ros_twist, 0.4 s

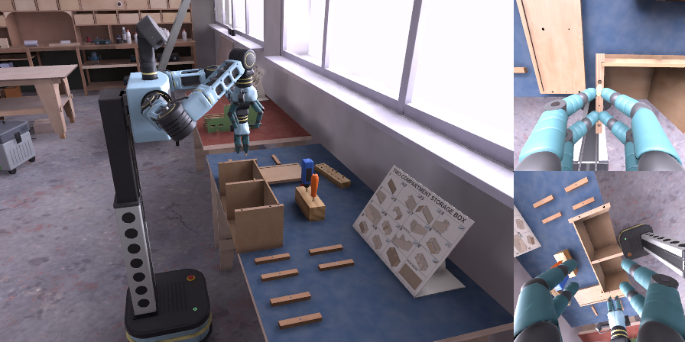R 374 -373 1320, 5 3 -100, -94 34 -4, 60, tips 19 -38 131, 19 38 131, -19 38 131, -19 -39 131. L 418 -61 1089, 0 0 -100, -1 -100 0, 3, tips 19 9 131, 19 -11 131, -19 -6 130, -19 6 130. Base. Camera 101 -1611 1735, 22 88 -43, 97 -25 -1

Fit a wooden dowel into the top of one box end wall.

right_twist: {linear: {x: -0.001, y: 0.001, z: 0.001}, angular: {x: 0.00, y: 0.00, z: 0.00}}
right_gripper: {position: 0.059}
right_thumb: {thumb_x: 0.000, thumb_y: 0.000, thumb_z: 0.000}
right_index: {index_x: 0.000, index_y: 0.000, index_z: 0.000}
right_middle: {middle_x: 0.000, middle_y: 0.000, middle_z: 0.000}
right_ring: {ring_x: 0.000, ring_y: 0.000, ring_z: 0.000}
left_twist: {linear: {x: 0.001, y: 0.000, z: -0.027}, angular: {x: 0.00, y: 0.00, z: 0.00}}
left_gripper: {position: 0.000}
left_thumb: {thumb_x: 0.000, thumb_y: 0.000, thumb_z: 0.000}
left_index: {index_x: 0.000, index_y: 0.000, index_z: 0.000}
left_middle: {middle_x: 0.000, middle_y: 0.000, middle_z: 0.000}
left_ring: {ring_x: 0.000, ring_y: 0.000, ring_z: 0.000}
cmd_vel: {linear: {x: 0.000, y: 0.000}, angular: {z: 0.000}}
